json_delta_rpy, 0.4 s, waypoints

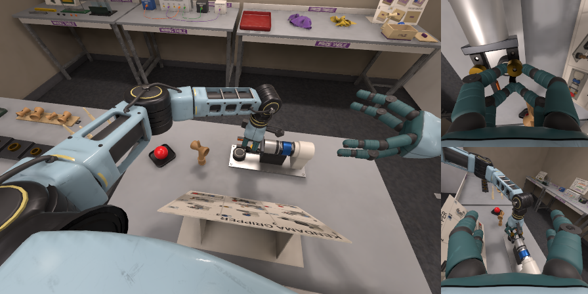R 456 -151 1222, 17 96 -20, 97 -13 21, 112, tips 19 -66 131, 19 66 131, -19 66 131, -19 -66 131. L 525 60 955, -1 9 -100, -100 -3 0, 18, tips 18 17 129, 19 -17 131, -19 -3 130, -19 6 130. Base. Camera 123 24 1481, 55 21 -81, 36 -93 0

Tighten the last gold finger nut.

{"right": {"position": {"x": -0.4, "y": 0.1, "z": 0.2}, "rotation": {"roll": -0.1, "pitch": -0.1, "yaw": 0.0}}, "left": {"position": {"x": 2.0, "y": 0.3, "z": 1.4}, "rotation": {"roll": -0.3, "pitch": -0.1, "yaw": -7.2}, "grip": 0.03, "thumb": {"thumb_x": 0.2, "thumb_y": -21.5, "thumb_z": -10.5}, "index": {"index_x": -1.0, "index_y": 35.5, "index_z": -23.5}, "middle": {"middle_x": 0.0, "middle_y": 32.0, "middle_z": -26.5}, "ring": {"ring_x": 0.0, "ring_y": -31.8, "ring_z": -25.9}}, "base": {"forward": 0.2, "left": -0.1, "turn_left": 0.0}}
